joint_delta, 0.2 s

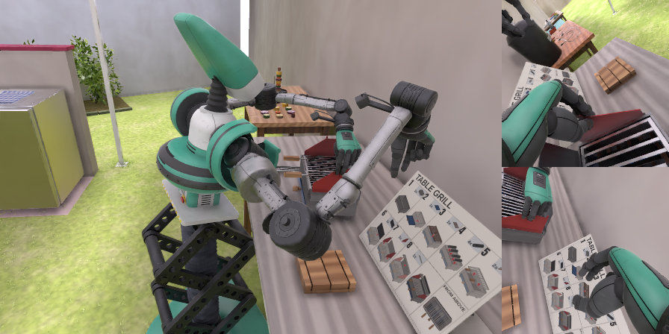R joints 144 102 -89 107 -74 100 167, 345 -458 365, 0 0 -100, 91 42 0, 32, tips 15 23 124, 24 71 126, 6 71 125, -10 41 66, -21 40 60. L joints 106 4 -92 71 135 -64 -56, 421 -189 213, -9 -12 -99, 43 89 -15, 0, tips 14 -41 123, 23 -50 125, 7 -52 124, -10 -43 56, -22 -42 51. Torso joints 226. Base. Camera -282 -909 709, 40 79 -45, 90 -44 2

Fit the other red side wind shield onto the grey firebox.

Rt500500500m500499500r500500500l500500500 L491502502500498501489500t504467482i495521489m498513493r500501500l500500500 B500500500
